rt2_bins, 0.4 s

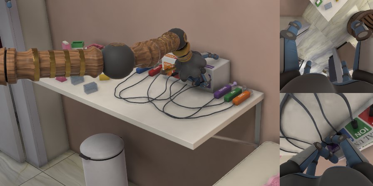R 1004 -369 932, 50 0 -86, 86 0 50, 85, tips 0 35 122, 10 -2 173, 0 139 161, -11 -1 173. L 663 542 1244, 0 0 -100, 0 -100 0, 195, tips 0 110 179, 110 0 179, 0 -110 179, -110 0 179. Base. Camera -387 -1432 1783, 62 64 -45, 69 -72 -7

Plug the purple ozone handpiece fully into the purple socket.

0 128 128 128 128 128 128 144 128 128 128 146 130 135 128 128 128 109 130 136 128 128 128 128 128 128 0 128 128 128 128 128 128 128 128 128 128 128 128 127 128 128
